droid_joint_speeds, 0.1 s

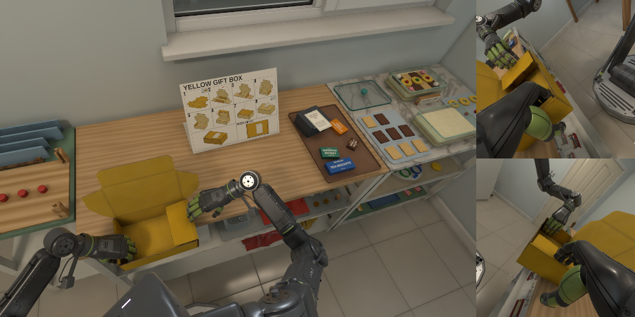R joints 27 39 -24 97 99 -80 -64, 421 -148 74, 0 35 -94, -1 94 35, 72, tips 15 3 124, 21 91 125, 5 89 125, -13 91 122, -28 93 108. L joints 32 44 -42 109 84 -79 -53, 370 141 28, 0 0 -100, 11 99 0, 27, tips 15 -26 125, 21 -67 126, 4 -68 125, -12 -69 122, -27 -70 109. Torso joints 391. Base. Camera 41 -79 980, 53 -24 -82, -32 -95 7

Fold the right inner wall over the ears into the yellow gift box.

[0.00, 0.00, 0.00, 0.00, 0.00, 0.00, 0.00, 0.29, 0.000, 0.000, 0.000, 0.000, 0.000, 0.000, 0.000, 0.000, 0.000, 0.000, 0.000, 0.000, 0.000, 0.000, 0.000, 0.01, 0.00, 0.00, -0.01, 0.00, 0.00, 0.00, 0.80, -0.001, -0.029, 0.000, 0.000, 0.030, 0.000, 0.000, 0.026, 0.000, 0.000, 0.030, 0.000, 0.000, 0.024, 0.000, 0.000, 0.000, 0.000, 0.00]
